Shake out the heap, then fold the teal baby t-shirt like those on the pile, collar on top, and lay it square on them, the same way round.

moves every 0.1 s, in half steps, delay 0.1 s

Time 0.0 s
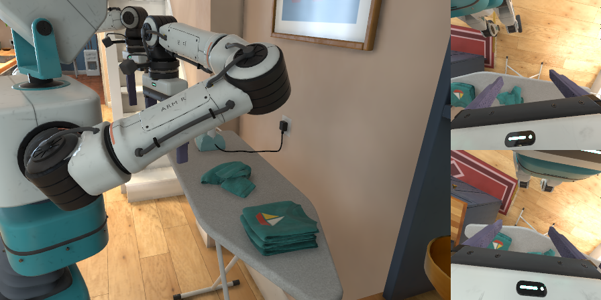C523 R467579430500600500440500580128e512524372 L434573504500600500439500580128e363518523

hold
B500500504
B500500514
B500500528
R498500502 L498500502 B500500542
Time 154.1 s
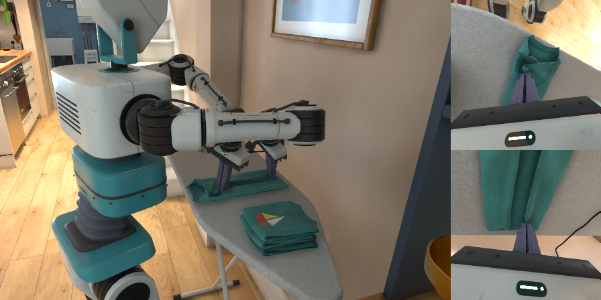C523 R544637525514590542454469583003e544558424 L499635491488596527425474560004e463546529

R500500500502500500500
hold
hold
R500500502 L498500502
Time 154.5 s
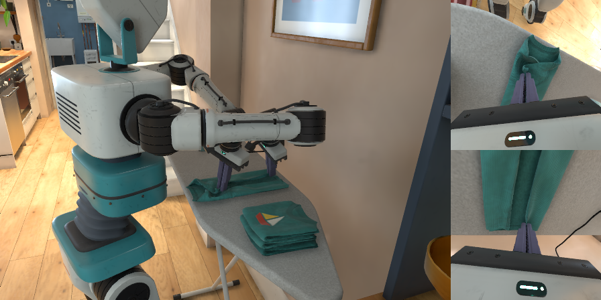C523 R544637525514589542455468583003e544558424 L499635491489596527425474561004e463546529

hold
R498500502 L498500504
R498500502500500500506 L500500504500500500505
R500500500498500500500 L502502502498500498500
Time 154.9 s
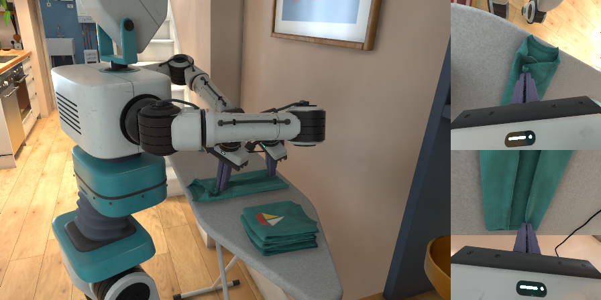C523 R544637525514590542455468583003e544558424 L498635492489596526425475561004e463545530

R502500496496502498513 L504502498498500496512
R504498492494502498500 L506500494496502494500
R504498490494502498508 L510498492494502492512
R504498492494502498500 L508500494494502492500
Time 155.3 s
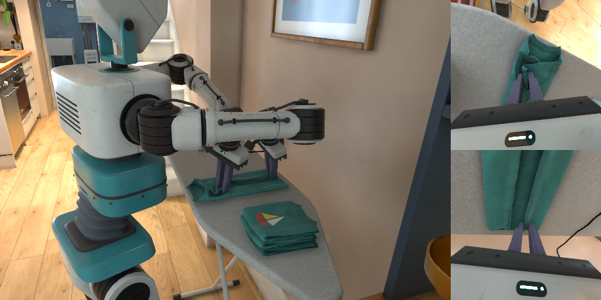C523 R545637524515591539455471585024e544557425 L500635491493597523424480562024e462545532

R502498494496502498500 L506500496496500494500
hold
hold
hold
R502500498 L502498500500502498500
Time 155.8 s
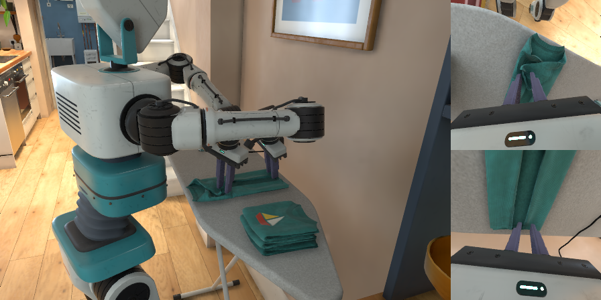C523 R545637523517591537456473586024e544556426 L500635490496598522424483562024e462545533

R502498496 L504496498498502496500
R502496496 L504494496496502496500
R502494496 L504492496496504496500
R502494494 L504492496496504496500e496488504
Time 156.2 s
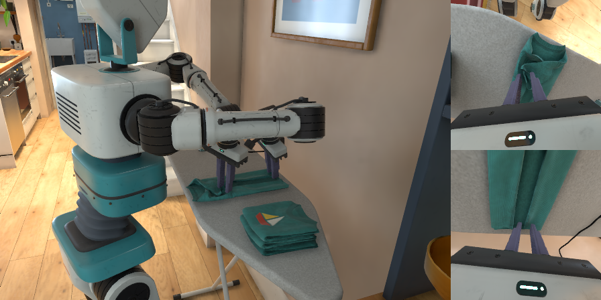C523 R545636522517591537456473586024e544556425 L501634490498598520424486564024e461544535

R502492494 L504492496496504496500
R502492494498500500503 L502490498496504496500
R502490492 L500488500496506498500
R502486492 L498486504498508498503
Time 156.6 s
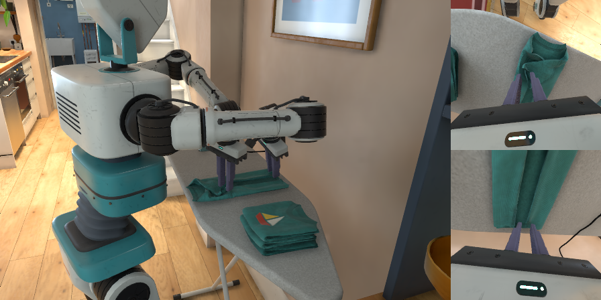C523 R546634520517592536456474586026e544555423 L502632489502599516427490567024e460542537

R500480490 L496482504498512498500
R498476486500502502500 L494480508496516496505
R497474484 L490476512496518496500
R497470484498502502503 L490474512496520498500
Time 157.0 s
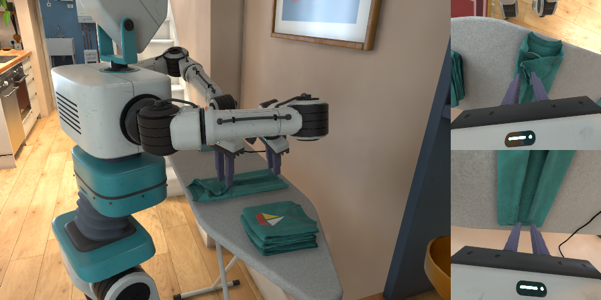C523 R546630518516592536457474586027e545553420 L501628491506599514433493574029e456539542

R497466484498502504500 L488474512496522498500
R497466482498502504500 L488474512498524498503
R495468482498502504500 L488472512498522498500
R495468482498504504503 L488472514498522498500
